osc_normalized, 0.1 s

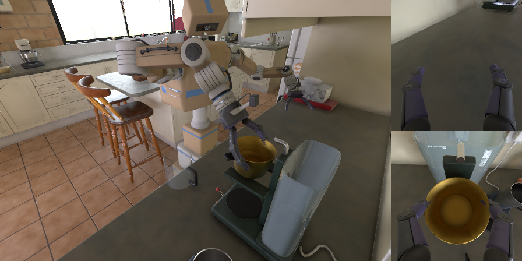R 585 -398 251, 69 0 -72, 0 -100 0, 97, tips 0 -57 146, 0 57 146. L 480 366 74, 59 -67 -45, -76 -65 -4, 126, tips 0 75 146, 0 -74 147. Camera 734 -768 562, -60 59 -54, 71 70 -3

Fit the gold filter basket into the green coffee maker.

[0.000, 0.000, 0.000, 0.000, 0.000, 0.000, -0.61, 0.000, -0.018, -0.001, 0.000, 0.019, -0.001, 0.000, 0.000, 0.000, 0.000, 0.000, 0.000, -1.00, 0.000, 0.000, 0.000, 0.000, 0.000, 0.000]
